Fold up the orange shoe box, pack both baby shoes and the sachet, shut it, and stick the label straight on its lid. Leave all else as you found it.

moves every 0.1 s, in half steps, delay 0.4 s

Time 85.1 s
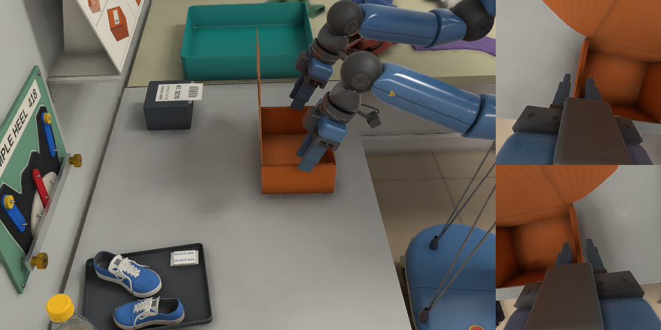C541 R521683517457590500499500600030e620646538 L521683462458591500500499600030e621649445

L518494489
R499500502
hold
hold
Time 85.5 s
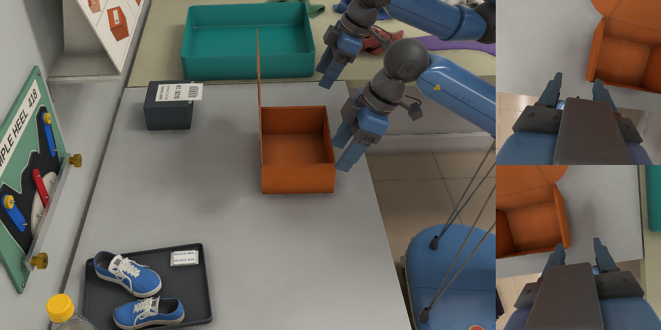C541 R537674526457590500500500600061e634650542 L538674453458591501500499600060e634652441

hold
hold
hold
hold
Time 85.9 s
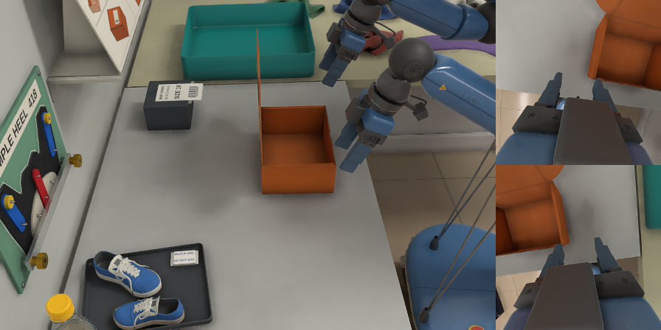C541 R538674527458591500500500600060e635651543 L538674452458591500500500600060e636652441

hold
hold
R502500499
hold
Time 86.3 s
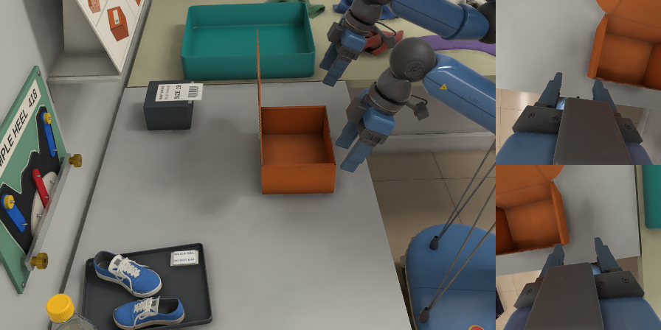C541 R538674527458591500500500600060e635651543 L539674452458591500500500600060e636652441

R502498501
hold
R500500500
hold
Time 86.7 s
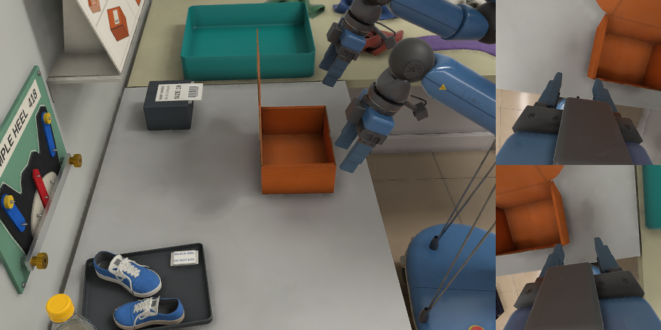C541 R538674527458591500500500600060e635651543 L539674452458591500500500600060e636652441

B500502497
B500508489
B499518478
B499527466
B499536456
